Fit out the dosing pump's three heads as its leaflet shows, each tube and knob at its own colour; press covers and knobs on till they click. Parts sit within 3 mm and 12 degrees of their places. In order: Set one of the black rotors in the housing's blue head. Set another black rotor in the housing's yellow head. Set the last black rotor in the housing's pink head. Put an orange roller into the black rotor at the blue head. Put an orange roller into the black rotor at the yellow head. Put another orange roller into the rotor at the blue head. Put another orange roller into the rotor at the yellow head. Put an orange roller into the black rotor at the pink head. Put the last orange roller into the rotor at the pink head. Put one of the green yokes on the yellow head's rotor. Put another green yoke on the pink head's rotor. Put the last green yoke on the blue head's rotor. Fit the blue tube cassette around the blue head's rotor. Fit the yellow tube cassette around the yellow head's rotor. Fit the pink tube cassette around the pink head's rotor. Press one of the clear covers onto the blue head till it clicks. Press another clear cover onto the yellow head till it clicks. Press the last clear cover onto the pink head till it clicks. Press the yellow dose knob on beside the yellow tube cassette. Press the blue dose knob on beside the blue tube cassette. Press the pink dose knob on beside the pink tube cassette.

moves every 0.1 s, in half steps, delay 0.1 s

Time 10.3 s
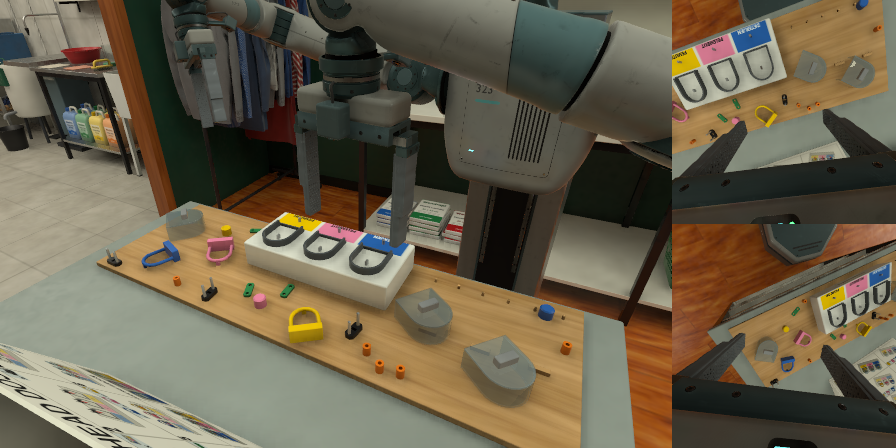C530 R430560464515594468543465417128e462520556 L504567364500600501578500438128e582524339

R461522496482526477500e481572496
R462526492482526477500e478572489
R463528483483524475500e477576483
R463530476483524475500e474574478
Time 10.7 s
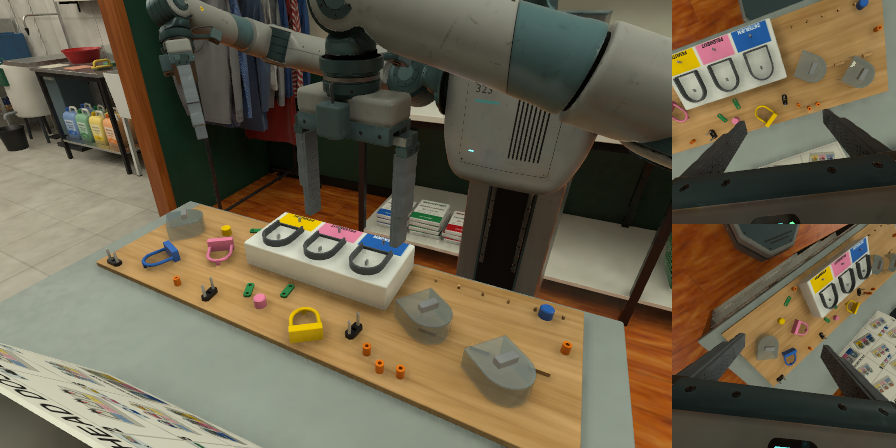C530 R423564462522587455523451416128e459532555 L504567364500600501578500438128e582524339

R468532466484522474500e472580467
R469532458486520475500e469578458 Le495502504
R473530448487516473500e468576449
R474526437487514473500e466568438
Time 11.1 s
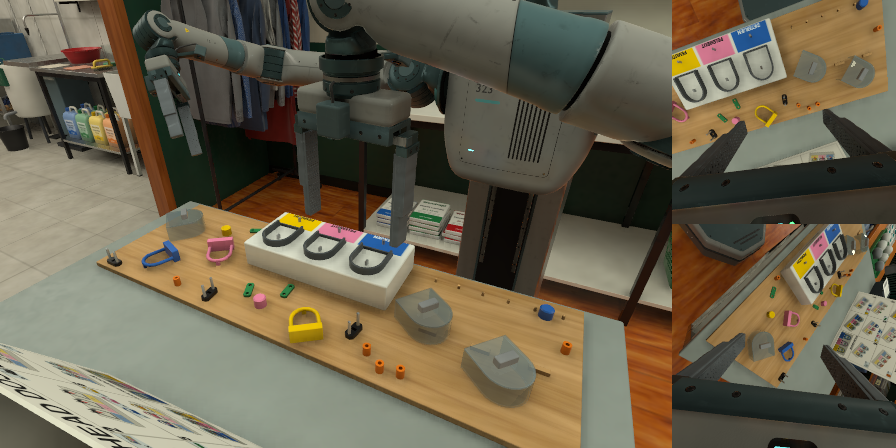C530 R417569456529579446506442419128e456541551 L504567364500600501578500438128e582524338

R480522426489512475500e463562426
R483516418492510474500e465550420
R485510412493510475500e467540416
R489504407495508476500e466528408
